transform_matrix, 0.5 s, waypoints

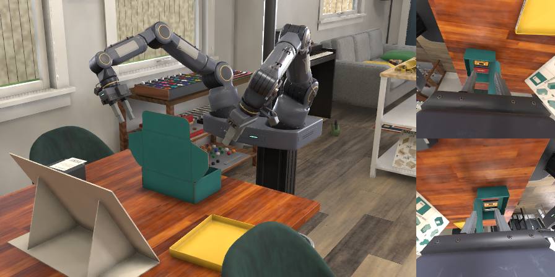R 598 -231 238, -1 51 -86, -100 -1 1, 40. L 588 218 240, 0 -49 -87, 100 2 -1, 40. Base. Camera 1845 1018 734, -78 -55 -31, -58 82 0
right matrix: 0.003 -1.000 -0.009 0.598 -0.859 -0.007 0.512 -0.231 -0.512 0.006 -0.859 0.238; gripper: 0.040
left matrix: -0.019 1.000 0.001 0.588 0.873 0.017 -0.488 0.218 -0.488 -0.008 -0.873 0.240; gripper: 0.040
base: 0.000 0.000 0.000

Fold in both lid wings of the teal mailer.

right matrix: 0.003 -1.000 -0.002 0.638 -0.854 -0.004 0.520 -0.209 -0.520 0.000 -0.854 0.223
left matrix: 0.004 1.000 0.002 0.634 0.830 -0.002 -0.558 0.195 -0.558 0.004 -0.830 0.220
base: 0.000 0.000 0.001
